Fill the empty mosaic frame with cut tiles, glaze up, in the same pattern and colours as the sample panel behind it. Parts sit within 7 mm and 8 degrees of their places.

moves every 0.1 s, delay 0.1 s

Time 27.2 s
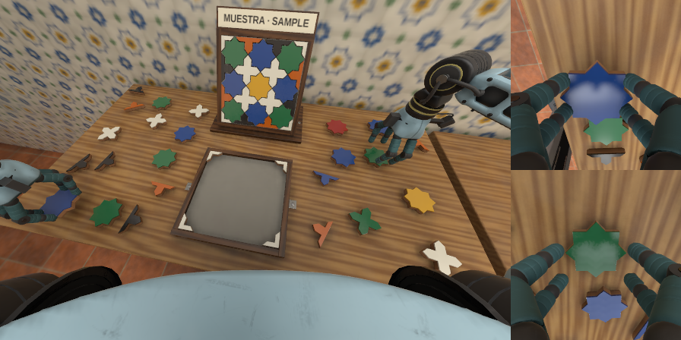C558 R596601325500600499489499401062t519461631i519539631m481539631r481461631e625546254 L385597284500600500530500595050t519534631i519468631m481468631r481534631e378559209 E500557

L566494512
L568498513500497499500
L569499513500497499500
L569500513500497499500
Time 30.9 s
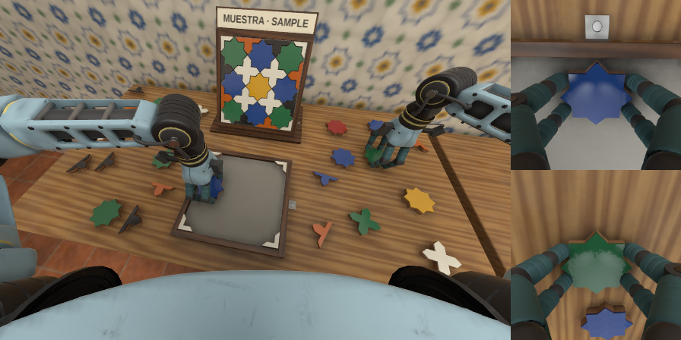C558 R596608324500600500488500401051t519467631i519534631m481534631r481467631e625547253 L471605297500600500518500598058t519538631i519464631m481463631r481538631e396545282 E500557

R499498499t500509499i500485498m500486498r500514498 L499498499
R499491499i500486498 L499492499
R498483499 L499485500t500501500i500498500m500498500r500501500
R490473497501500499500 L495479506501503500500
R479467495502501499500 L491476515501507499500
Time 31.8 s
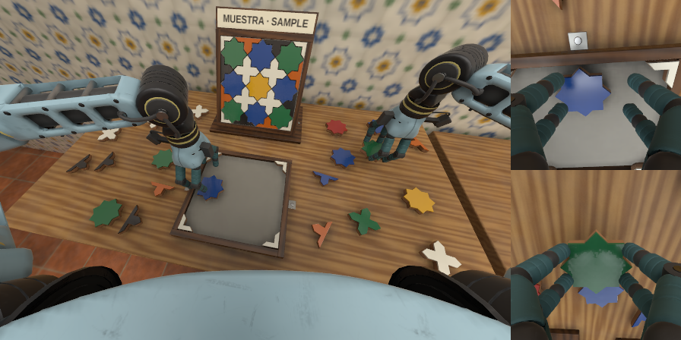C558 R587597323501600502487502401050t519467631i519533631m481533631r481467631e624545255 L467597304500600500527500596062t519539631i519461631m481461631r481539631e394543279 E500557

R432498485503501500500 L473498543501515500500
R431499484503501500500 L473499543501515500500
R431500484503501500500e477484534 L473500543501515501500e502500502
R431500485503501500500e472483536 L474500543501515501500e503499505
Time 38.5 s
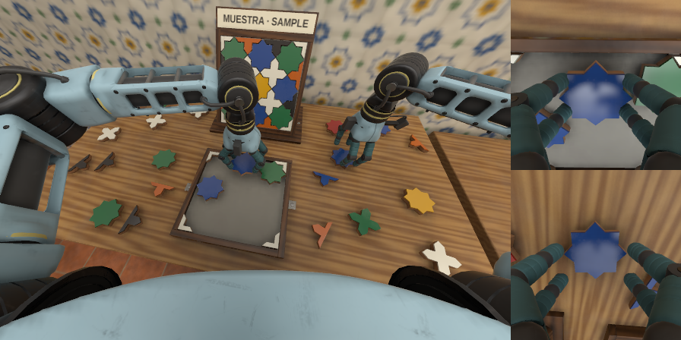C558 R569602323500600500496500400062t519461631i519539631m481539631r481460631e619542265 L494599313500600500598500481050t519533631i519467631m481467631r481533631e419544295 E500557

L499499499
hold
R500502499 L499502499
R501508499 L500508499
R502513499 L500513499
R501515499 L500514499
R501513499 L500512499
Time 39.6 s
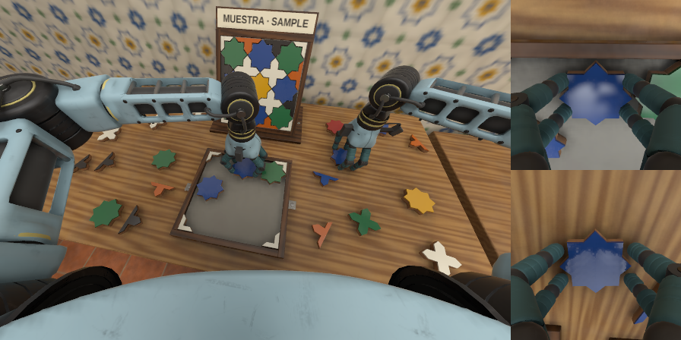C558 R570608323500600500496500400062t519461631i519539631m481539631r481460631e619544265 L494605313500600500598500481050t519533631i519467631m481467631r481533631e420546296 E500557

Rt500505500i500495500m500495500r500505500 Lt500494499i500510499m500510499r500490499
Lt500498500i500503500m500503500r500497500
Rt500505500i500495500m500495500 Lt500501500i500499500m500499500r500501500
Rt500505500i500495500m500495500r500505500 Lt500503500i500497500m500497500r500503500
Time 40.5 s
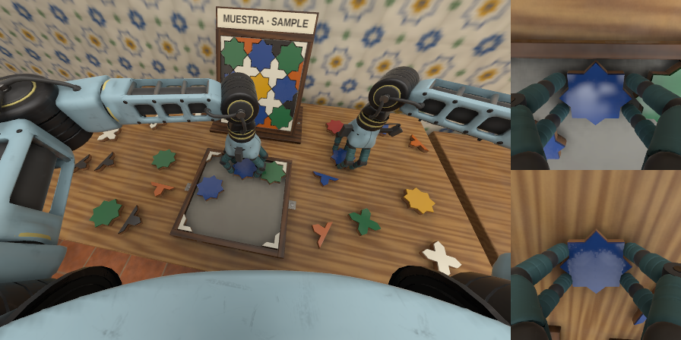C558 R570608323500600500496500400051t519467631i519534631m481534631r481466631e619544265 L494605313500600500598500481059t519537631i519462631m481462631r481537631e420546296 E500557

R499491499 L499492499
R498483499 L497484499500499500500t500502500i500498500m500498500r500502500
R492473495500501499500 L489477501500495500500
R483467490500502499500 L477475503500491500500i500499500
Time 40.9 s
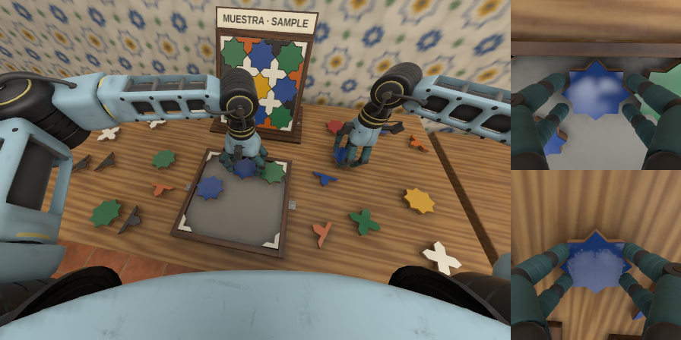C558 R570605323499600500495500400050t519467631i519533631m481533631r481467631e619544265 L494602313500600500598500482061t519538631i519461631m481461631r481538631e419545296 E500557

R469470482500503499500e493485507 L462479505500486500500
R456477474500503500500 L450486507500483500500
R448487469500503500500 L442492508500481500500
R444493466500503500500 L439496509500480500500e457499472
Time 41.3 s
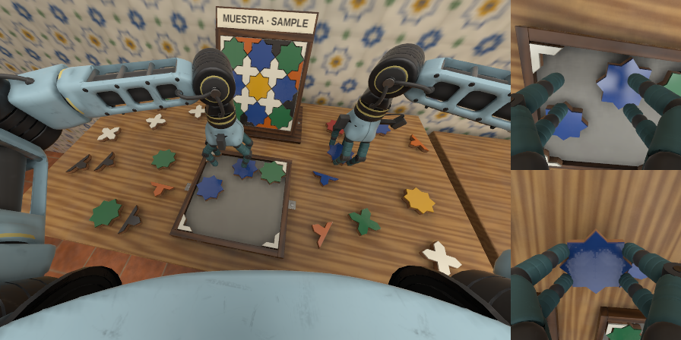C558 R560596318500600500492500400050t519467631i519533631m481533631r481467631e617540266 L482596315500600500600500497062t519539631i519461631m481461631r481539631e411543292 E500557

R442497466500504500500 L438499509500480500500
R442499465 L438500508499480500500
R441500465499504501500e469485529 L438500508499481500500
R441500465 L438499509500481501500
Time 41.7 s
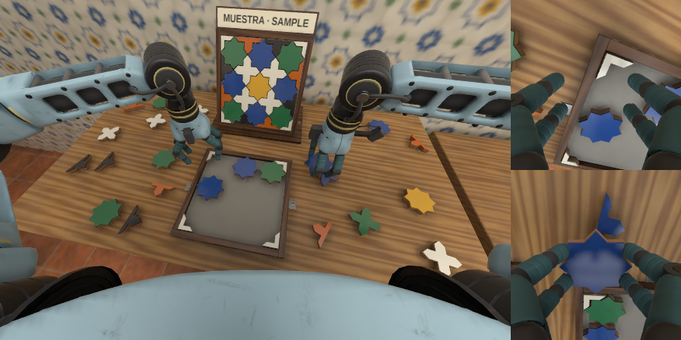C558 R542595308501600501489501401050t519467631i519533631m481533631r481467631e612536273 L463596318501600500598499519062t519539631i519461631m481460631r481539631e397543282 E500557

R441500465499504501500 L439500509500481501500
R443500465 L440501509500480501500
R446502467500504501500 L444506507500481501500
R451505469 L450510506500483501500
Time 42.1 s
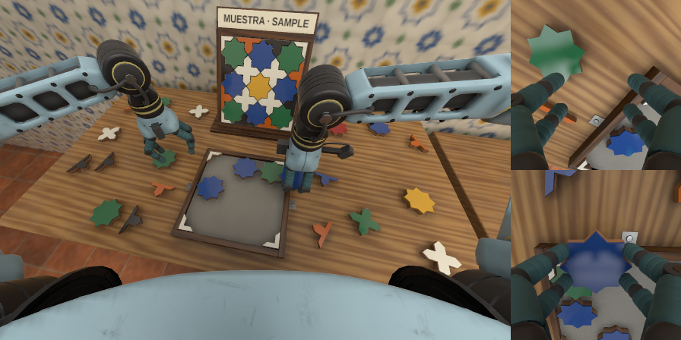C558 R524595297501600500485500401050t519467631i519533631m481533631r481467631e600531283 L443596321501600500592499540062t519539631i519461631m481460631r481539631e387545271 E500557

R460508475499503501500 L463515504500486501500
R471510481499502501500 L476517503500489501500
R483508489 L488513502
hold
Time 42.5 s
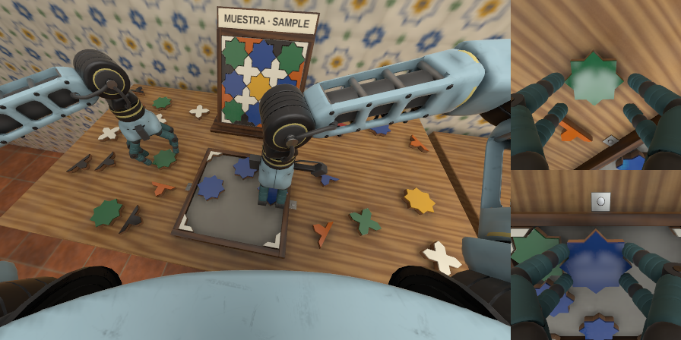C558 R512598290501600500482500402050t519467631i519533631m481533631r481467631e587529290 L432601323501600500584500553062t519539631i519461631m481460631r481539631e383548265 E500557

L499502499
hold
hold
hold
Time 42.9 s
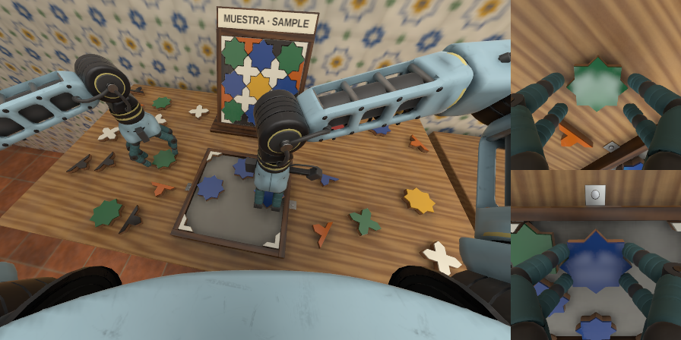C558 R510599289500600500482500402050t519467631i519533631m481533631r481467631e585529291 L430602323500600500584500555062t519539631i519461631m481460631r481539631e382549264 E500557

R501500499
hold
R503501499 L503499499
hold
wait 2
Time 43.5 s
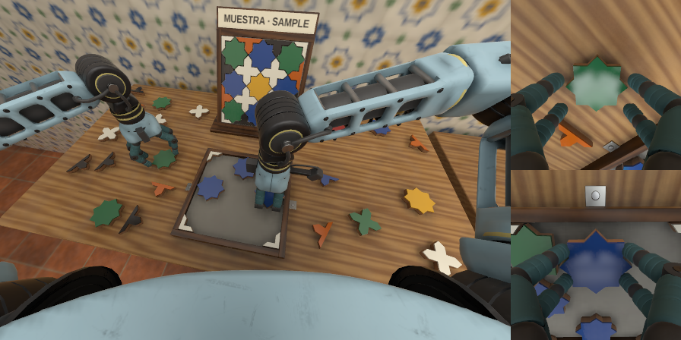C558 R511599289500600500482500402050t519467631i519533631m481533631r481467631e585530291 L431602323500600500584500555062t519539631i519461631m481460631r481539631e382549264 E500557

hold
R501505499 L501505499
R501511499 L501511499
R502514499 L501514499
R502513499 L501514499
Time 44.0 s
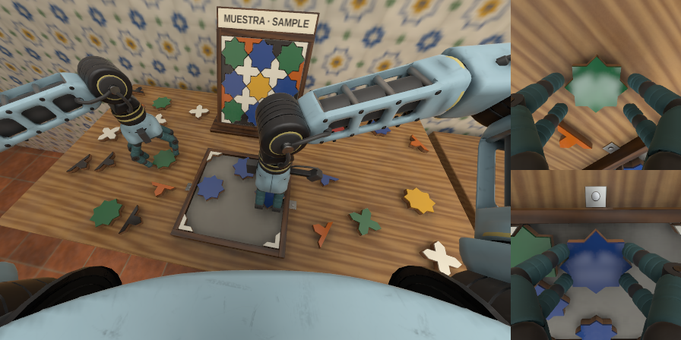C558 R511601289500600500482500402050t519467631i519533631m481533631r481467631e585530291 L431603323500600500584500555062t519539631i519461631m481460631r481539631e382549264 E500557

R501510499 L501511498
R501507499 L501507498
hold
hold
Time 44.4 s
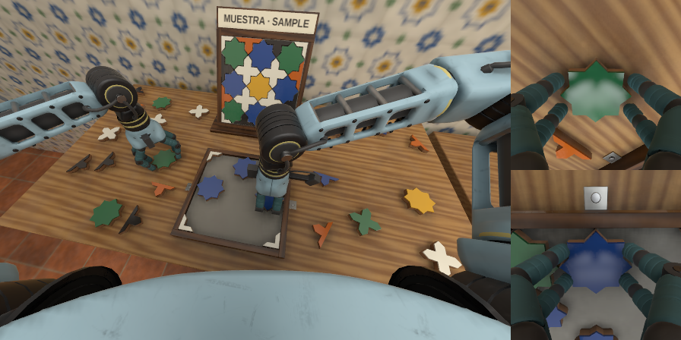C558 R511605289500600500482500402050t519467631i519533631m481533631r481467631e585532292 L431608323500600500584500555062t519539631i519461631m481460631r481539631e382550264 E500557

hold
Rt500506499i500490498m500490498r500510498 Lt500495500i500505500m500505500r500495500
Rt500502500i500496500m500497500r500503500
Rt500499500i500501500m500501500r500499500 Lt500495500i500505500m500505500r500495500
Rt500497500i500503500m500503500r500497500 Lt500495500i500505500m500505500r500495500
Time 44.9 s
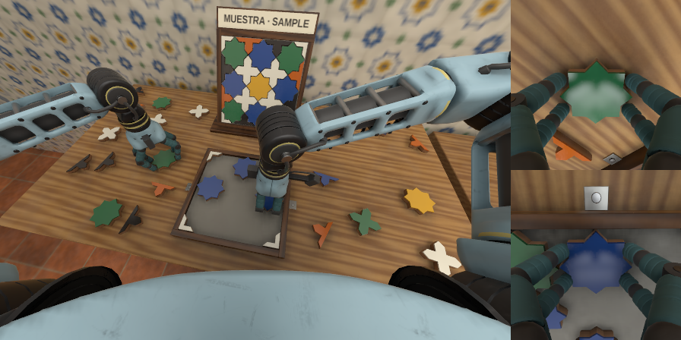C558 R511605289500600500482500402051t519467631i519534631m481533631r481466631e585532292 L431608323500600500584500555056t519536631i519464631m481463631r481536631e382550264 E500557

Rt500496500i500504500m500504500r500496500 Lt500495500i500505500m500505500r500495500
Rm500503500r500497500 Lt500499500i500503500m500503500r500497500
Lt500496499i500508499m500508499r500493499
Lt500492499i500514498m500513498r500487498
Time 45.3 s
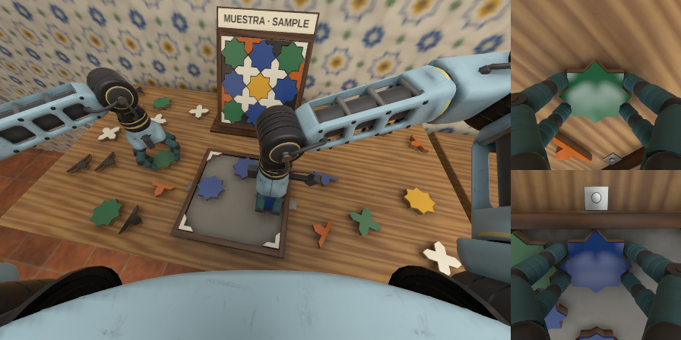C558 R511605289500600500482500402059t519463631i519537631m481537631r481463631e585532292 L431608323500600500584500555052t519534631i519465631m481465631r481534631e382550264 E500557

R501499499 L501498499t500491498i500515497m500514497r500486497
R501492499 L501492499
R502484500t500498501i500502500m500502500r500498500e503492496 L502484499m500513498
R511477506500499500500e513491491 L506475496500497500500t500492499
R523475514500497500500t500499500e525493485 L512470491500494501500e502488505
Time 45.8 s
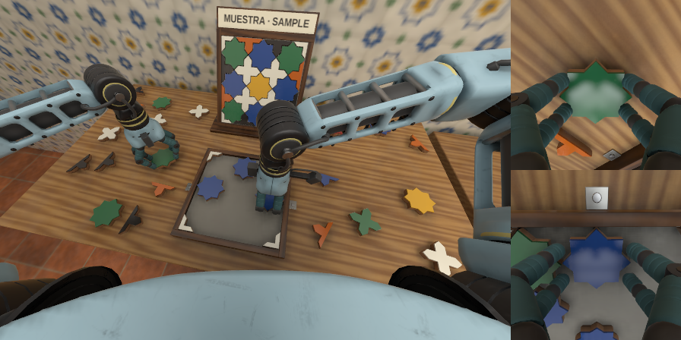C558 R511602289500600500482500402061t519461631i519539631m481538631r481462631e586531291 L431605323500600500584500555050t519533631i519467631m481467631r481533631e382550264 E500557

R538480524500495500500e538500480 L523471483499491502500
R550487531500494500500e545507476 L534476477499489502500
R557494536500494500500e546511473 L541485472498487502500
R559498538501494500500 L544492470498487502500
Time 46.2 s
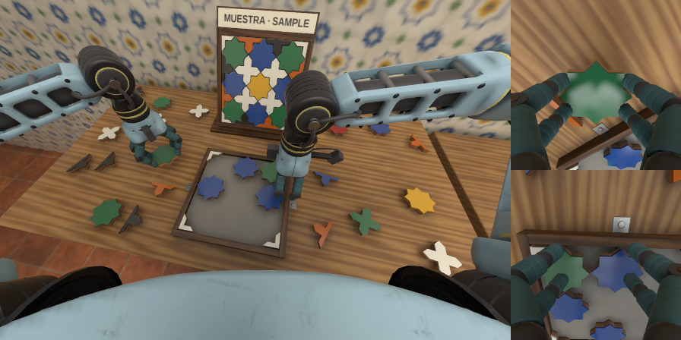C558 R523596297500600500487500401063t519461631i519540631m481539631r481461631e596530286 L439597318498600499578502563050t519533631i519467631m481467631r481533631e383546266 E500557

R560500539501493499500 L545497468498487502500
R560500539501493499500 L546498468498487501500
R560500539500493499500 L546499468498487501500
R560500539500494499500 L546499467497487501500
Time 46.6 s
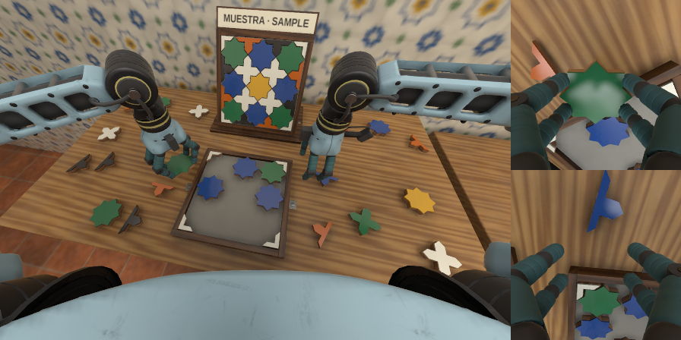C558 R541595310499600500494500400063t519461631i519540631m481539631r481461631e609535277 L452595308496600497568504573050t519533631i519467631m481467631r481533631e387544271 E500557

R560500539501494499500 L546500467497487501500
R561500539501494499500 L546500467497486501500
R560500539501493499500 L545500468498486501500
R560500539501493499500e506504493 L545500467498487501500e533490526
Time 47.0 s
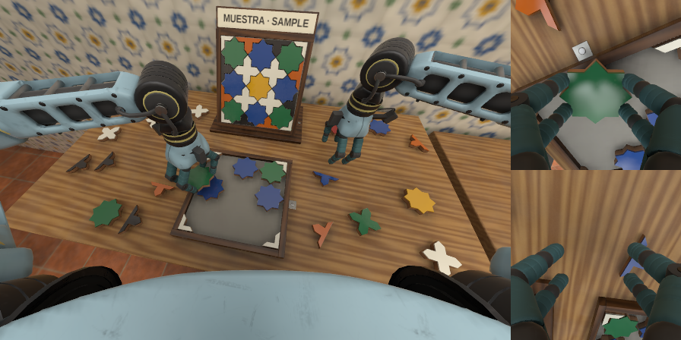C558 R560595323499600500501500400063t519461631i519540631m481539631r481461631e615539270 L467595298495600494556508582050t519533631i519467631m481467631r481533631e395542280 E500557

R560500539501493499500e502502498 L545500468497487500500
R560500539501494499500e499501502 L545500467497487500500
R560500540501494499500 L546499468497486500500
R559500540501494499500 L546499467497486500500
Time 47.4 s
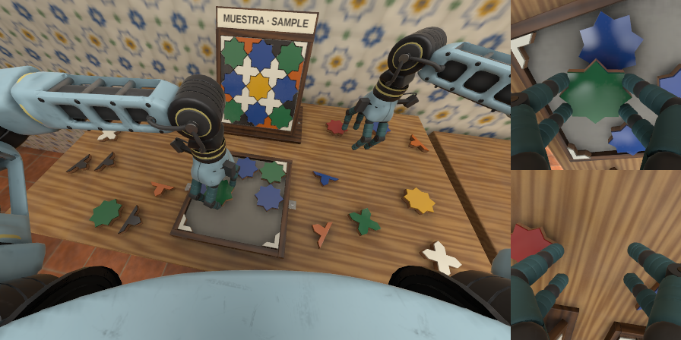C558 R579596335499600499509499400063t519461631i519540631m481539631r481461631e617540268 L481596288495599491543510590050t519533631i519467631m481467631r481533631e406539288 E500557

R559500540501493499500 L546499468497487500500
R558501539501493499500 L545500468497487500500
R555504536501494498500 L542501469497488500500
R548509532501494498500 L538502472497488500500
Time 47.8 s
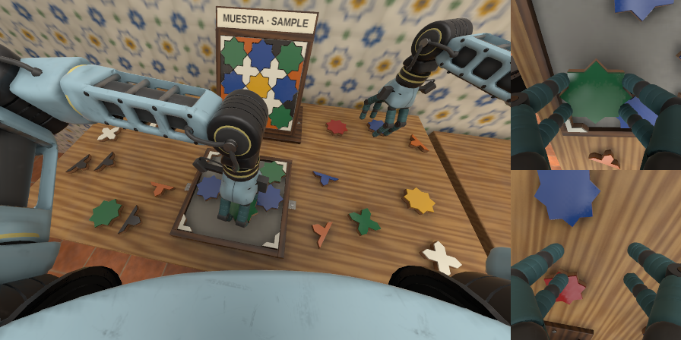C558 R598596348498600499516499401063t519461631i519540631m481539631r481461631e614541272 L496595278495599488530513595050t519533631i519467631m481467631r481533631e421536295 E500557

R536515524 L531504477498490499500
R524518516501496499500 L523505483499492499500
R513514508 L514504489
L507502493499498499500
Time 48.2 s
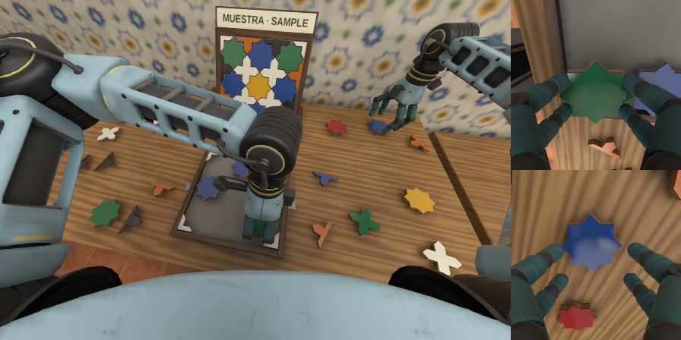C558 R610601355499600499521499402063t519461631i519540631m481539631r481461631e608544279 L505597271496599485519515597050t519533631i519467631m481467631r481533631e433535297 E500557

R501502501
hold
hold
hold
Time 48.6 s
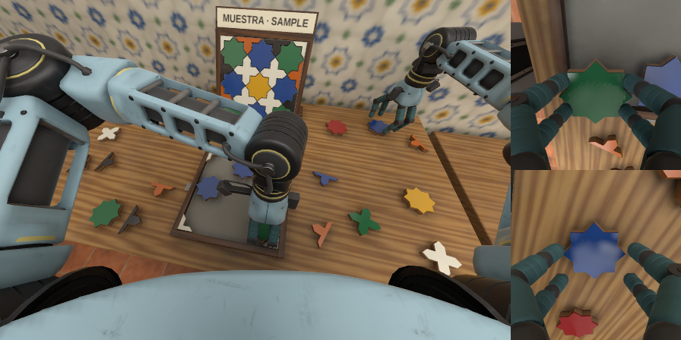C558 R611602356499600500522500402063t519461631i519540631m481539631r481461631e607545280 L507597270497599485518516597050t519533631i519467631m481467631r481533631e435536297 E500557

hold
hold
R497498498 L498500500
L497500500
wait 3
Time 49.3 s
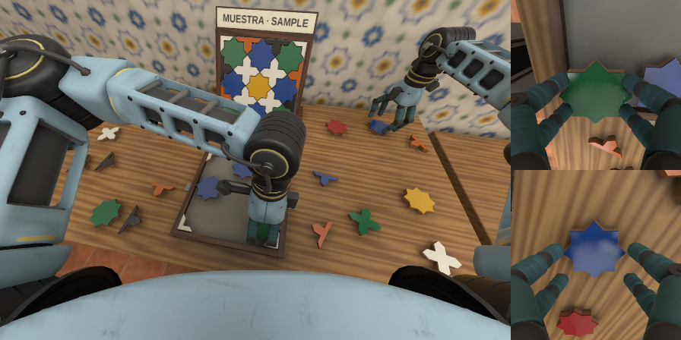C558 R610602356500600500522500402063t519461631i519540631m481539631r481461631e608544280 L506597270497599484518516597050t519533631i519467631m481467631r481533631e434536297 E500557

R500505500 L500505499
R502511501500501499500 L500511498
R502514501 L500514498
R502514501 L500513499
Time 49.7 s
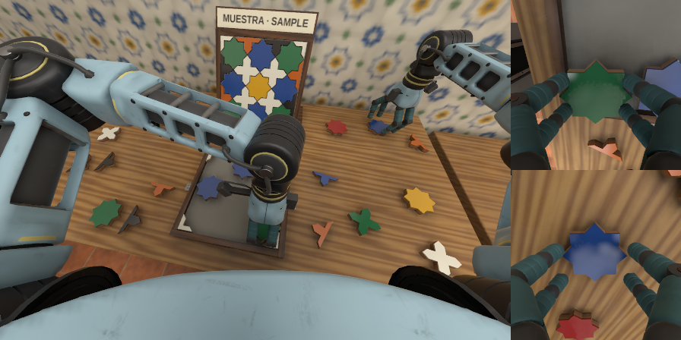C558 R611604357500600499521499402063t519461631i519540631m481539631r481461631e607545280 L506599270497599485519516597050t519533631i519467631m481467631r481533631e434537298 E500557

R500510500 L499510499
R499507499 L499507499501499500500
hold
hold
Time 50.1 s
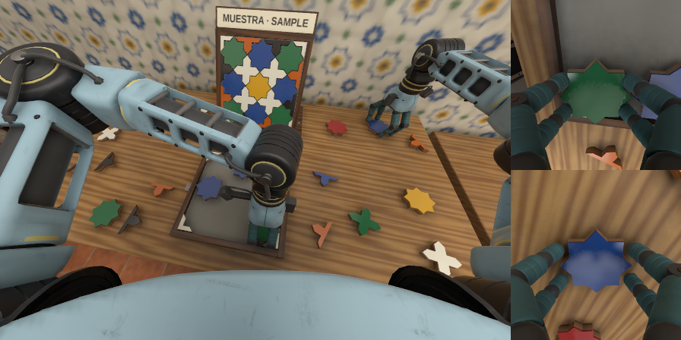C558 R611608357500600499521499402063t519461631i519540631m481539631r481461631e607547281 L506603270497599485518516597050t519533631i519467631m481467631r481533631e435538298 E500557

hold
Rt500505500i500495500m500495500r500505500 Lt500494499i500510498m500510498r500490498
L499500499t500498500i500503500m500503500r500497500
Rt500505500m500495500r500505500 Lt500501500i500499500m500499500r500501500
Rt500505500i500495500m500495500r500505500 Lt500503500i500497500m500497500r500503500
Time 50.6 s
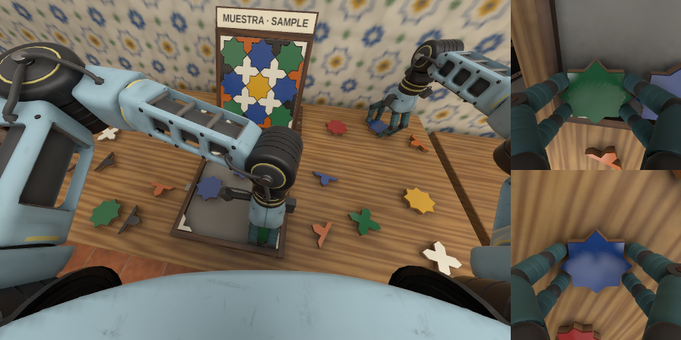C558 R611608357500600500521499402056t519464631i519537631m481536631r481464631e607547281 L506603270497599485518515597051t519533631i519466631m481466631r481533631e435538298 E500557

Rt500505500i500495500m500495500r500505500 Lt500504500i500496500m500496500r500504500
Rt500501500i500498500m500498500r500502500 Li500497500m500497500
Rt500504499i500493499m500493499r500506499
Rt500507499i500488498m500487498r500512498
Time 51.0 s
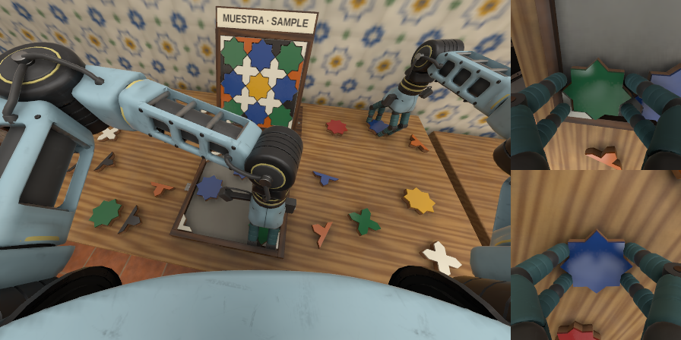C558 R611608357500600500521500402052t519467631i519535631m481534631r481466631e607547281 L506603270497599485518515597059t519537631i519462631m481462631r481537631e435538298 E500557

R499498498t500509498i500485497m500485497r500514497 L499498499
R499491498 L499492499
R498483498 L497485500t500494500i500506500m500506500r500494500
R491472493501497500500t500508499 L485480504500496500500t500488500i500512500m500512500r500488500
R481465486500493500500 L469480510501492500500t500488500i500512500m500512500r500488500
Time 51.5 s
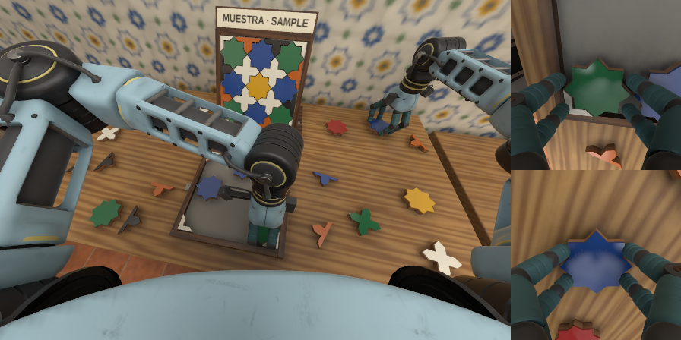C558 R611606357500600500521500402050t519467631i519534631m481533631r481467631e607546280 L506601270497599485518515597057t519536631i519463631m481463631r481537631e435537298 E500557

R465468476500488500500 L452485516501488500500t500488500i500512500m500512500r500488500
R452477467500485500500e518488477 L441491521502485500500t500498500i500503499m500503499r500497499
R443487460500484500500e518491476 L436496527502483500500t500496499i500507498m500507498r500493498
R439494457499484501500 L435498531502483501500t500496500i500505500m500505500r500495500
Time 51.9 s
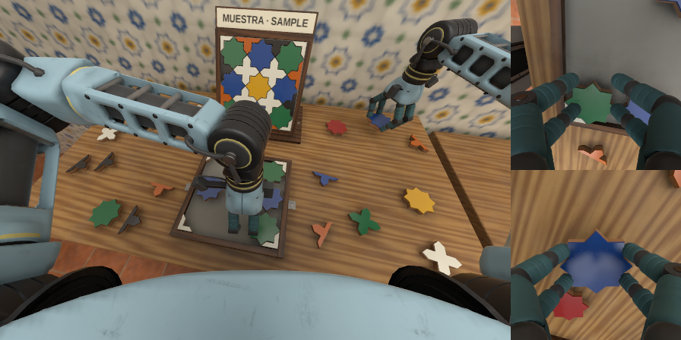C558 R602597351501600500531500405050t519467631i519533631m481533631r481467631e611542275 L494596275500599486507514599031t519523631i519476631m481476631r481524631e419536294 E500557

R437498456499484501500 L435499533502482501500m500504501
R437499456499484501500 L434500533502482501500t500497501i500503501m500503501r500497501
R437499456499483501500 L432501530502482501500t500498499i500504499m500504499r500496499
R437499455499483501500 L430501526503482502500t500500501i500501500m500501500r500499500
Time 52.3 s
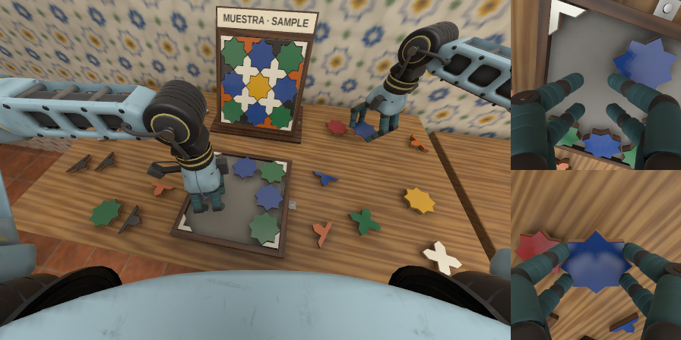C558 R583595338501600501547500412050t519467631i519533631m481533631r481467631e616541269 L474595285503599488488512598022t519519631i519481631m481480631r481519631e397539281 E500557

R437500455499483501500 L429500522503483502500t500500501
R437500455499484501500e492493509 L428500519502483502500t500500501
R437500456499484501500e489492513 L428500519502482502500
R437500456499484501500e485491517 L428501520502482502500t500500499
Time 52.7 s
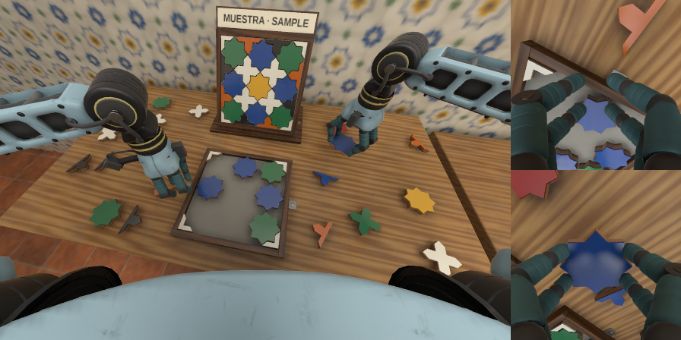C558 R563595325501600501563500422050t519467631i519533631m481533631r481467631e616540269 L453595294504600491469510595020t519518632i519482631m481482631r481518631e382544264 E500557

R438500456499483501500e480490521 L429501520502482502500
R438500456499483500500 L429500520502482503500
R438499456499483500500 L429500519502482503500
R438499456499484501500 L428500518502482503500
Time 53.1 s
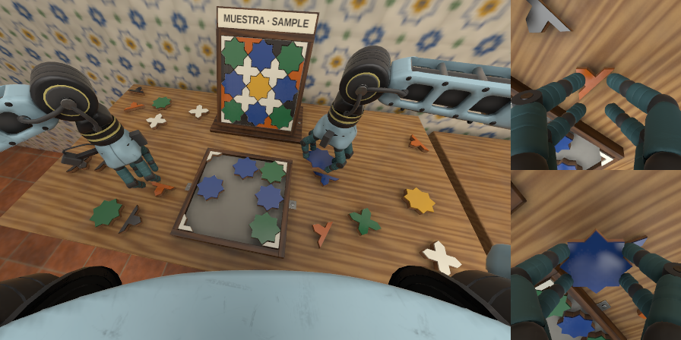C558 R544595312501600501576500435050t519467631i519533631m481533631r481467631e611537275 L430596301505600494451508587020t519518631i519482631m481482631r481518631e376548248 E500557

R438500456499484501500 L427500518502482502500
R437500456499484501500e451488531 L427500517502482502500
R438500456499483501500e446487529 L428500517502482503500
R438500456499483501500 L428500518502483503500
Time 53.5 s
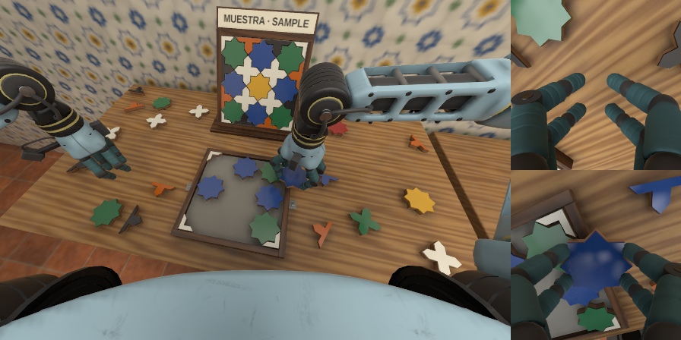C558 R524595298501600501586499449050t519467631i519533631m481533631r481467631e598533285 L407596307504600496435506575021t519518631i519482631m481481631r481518631e374551240 E500557

R438500456499483501500 L429500518502483503500
R438500456499484501500 L430501519501483503500
R442502458499485501500 L435504518501483503500
R447504461499486501500 L442509517501484503500
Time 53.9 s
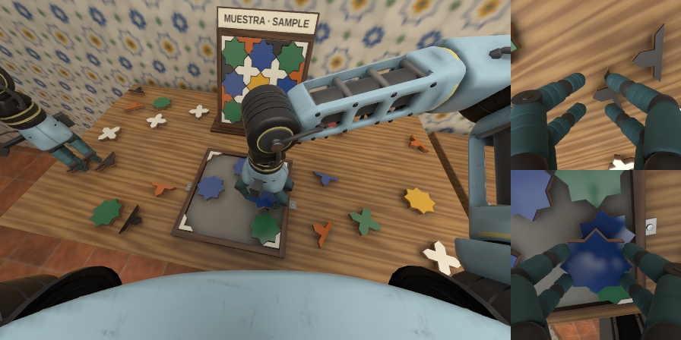C558 R504595285501600501594499466050t519467631i519533631m481533631r481467631e579529293 L385596313503600498422504562021t519518631i519482631m481481631r481518631e374551239 E500557

R458508469499488502500 L456515513501487503500
R469510476500491502500 L471518509501490503500
R482509485 L484514505
R492505492500497501500 L493508502501497502500
